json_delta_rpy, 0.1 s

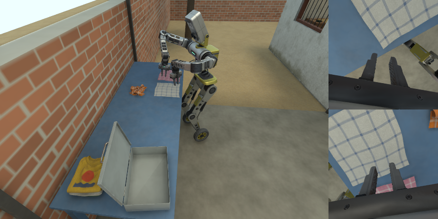R 397 -66 151, 9 1 -100, 82 -56 6, 27. L 335 130 152, -6 6 -100, -94 -33 4, 27. Base. Camera 879 1426 1013, -23 -73 -65, -95 32 -1

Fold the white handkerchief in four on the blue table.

{"right": {"position": {"x": 6.9, "y": 6.3, "z": -5.0}, "rotation": {"roll": 0.2, "pitch": -0.3, "yaw": -4.0}}, "left": {"position": {"x": -0.7, "y": 1.2, "z": -4.9}, "rotation": {"roll": 0.4, "pitch": 0.3, "yaw": 2.3}}}
